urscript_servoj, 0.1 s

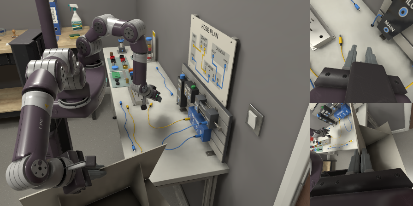R joints 84 50 18 50 -146 -101 -103, 223 -588 309, 49 61 -62, 36 -79 -49, 7. L joints -30 46 33 105 82 -48 6, 409 175 105, 42 60 -68, 83 -56 1, 27. Torso joints 819. Base. Camera 367 -1121 847, 2 86 -51, 100 -2 0
servoj([1.4703, 0.8737, 0.3202, 0.8797, -2.5507, -1.7610, -1.7899]) # right
rq_move(236) # right
servoj([-0.5207, 0.8035, 0.5718, 1.8314, 1.4256, -0.8295, 0.1036]) # left
rq_move(183) # left
set_torso([0.819])
set_base([0.000, 0.000, 0.0000])

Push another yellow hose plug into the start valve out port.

servoj([1.4707, 0.8759, 0.3183, 0.8778, -2.5501, -1.7657, -1.7871]) # right
rq_move(254) # right
servoj([-0.4437, 0.8340, 0.6069, 1.8311, 1.4891, -0.8251, 0.1917]) # left
set_base([0.000, 0.000, 0.0001])
